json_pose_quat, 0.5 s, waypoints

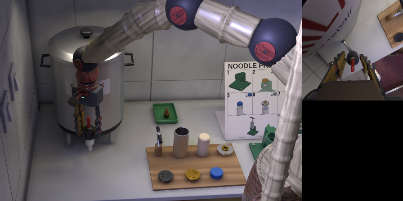R 614 466 161, -1 0 -100, -71 -70 0, 51. Camera -655 765 1199, 76 -31 -57, -35 -93 4
{"arm": {"position": [0.614, 0.466, 0.161], "rotation": [0.001, -0.923, 0.385, 0.004], "gripper": 0.051}}

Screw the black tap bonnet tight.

{"arm": {"position": [0.614, 0.466, 0.162], "rotation": [0.000, -0.984, -0.177, 0.003]}}
